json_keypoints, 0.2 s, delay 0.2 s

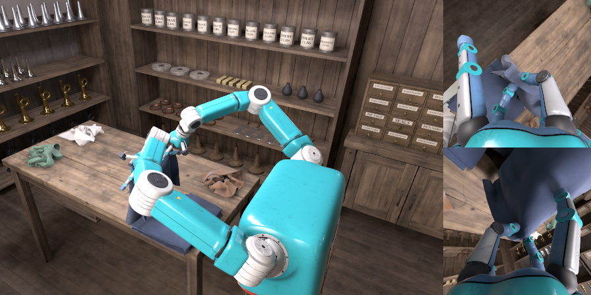R 595 -144 1053, 50 2 -86, 86 6 50, 0, tips 0 -3 120, 76 0 122, 0 11 122, -75 0 122. L 603 65 1055, 50 4 -86, 86 6 50, 1, tips 0 11 121, 84 0 118, 0 -3 118, -76 0 122. Base. Camera -116 827 1774, 38 -78 -50, -89 -45 3
{"right": {"points": [534.3, -146.1, 1156.9, 585.8, -144.2, 1048.1, 603.3, -143.0, 1058.3], "thumb": [0.0, -2.6, 120.3], "index": [75.5, 0.0, 121.5], "middle": [0.0, 11.2, 122.0], "ring": [-74.9, 0.0, 122.2]}, "left": {"points": [543.2, 59.6, 1158.5, 612.4, 65.2, 1060.1, 594.2, 63.9, 1049.5], "thumb": [0.0, 11.1, 120.9], "index": [84.2, 0.0, 118.1], "middle": [0.0, -3.5, 117.7], "ring": [-75.8, 0.0, 121.7]}, "base": [0.0, 0.0, 0.000]}

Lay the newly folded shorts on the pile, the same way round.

{"right": {"points": [503.6, -145.0, 1128.2, 555.5, -142.2, 1019.6, 572.7, -141.1, 1029.7], "thumb": [0.0, 17.5, 103.7], "index": [75.3, 0.0, 121.9], "middle": [0.0, -21.0, 95.0], "ring": [-75.2, 0.0, 121.7]}, "left": {"points": [513.5, 61.1, 1130.4, 582.2, 66.7, 1031.7, 565.0, 65.5, 1021.6], "thumb": [0.0, -9.1, 106.3], "index": [84.4, 0.0, 118.2], "middle": [0.0, 19.9, 97.6], "ring": [-75.8, 0.0, 121.6]}}
